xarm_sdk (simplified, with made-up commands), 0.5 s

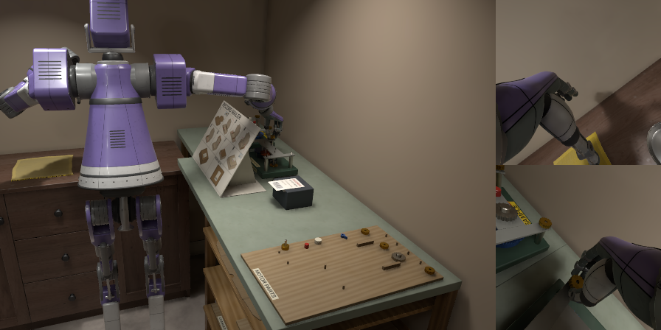R 238 -669 109, 0 0 -100, 41 -91 0, 20, tips 15 30 124, 24 65 125, 6 65 124, -10 40 63. L 495 175 245, 0 0 -100, -100 0 0, 96, tips 15 12 123, 21 -106 124, 4 -106 125, -13 -107 122. Base. Camera -1455 -59 725, 88 -26 -39, -27 -96 4
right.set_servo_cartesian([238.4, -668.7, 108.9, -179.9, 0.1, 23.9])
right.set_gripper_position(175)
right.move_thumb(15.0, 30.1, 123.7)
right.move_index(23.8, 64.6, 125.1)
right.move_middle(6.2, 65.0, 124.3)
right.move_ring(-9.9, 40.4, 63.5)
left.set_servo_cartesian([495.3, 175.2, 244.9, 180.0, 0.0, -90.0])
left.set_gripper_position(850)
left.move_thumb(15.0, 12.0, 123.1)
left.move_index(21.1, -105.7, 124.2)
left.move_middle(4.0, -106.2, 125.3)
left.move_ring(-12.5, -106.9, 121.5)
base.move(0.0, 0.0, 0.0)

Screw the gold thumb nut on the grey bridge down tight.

right.set_servo_cartesian([239.9, -669.9, 108.7, -180.0, 0.2, -33.4])
right.set_gripper_position(36)
right.move_thumb(17.0, 44.5, 119.4)
right.move_index(22.8, 56.1, 123.0)
right.move_middle(6.2, 59.5, 122.7)
right.move_ring(-9.9, 40.9, 57.8)
left.set_servo_cartesian([495.6, 175.1, 245.3, 180.0, 0.0, -90.0])
base.move(-0.1, 0.0, 0.0)
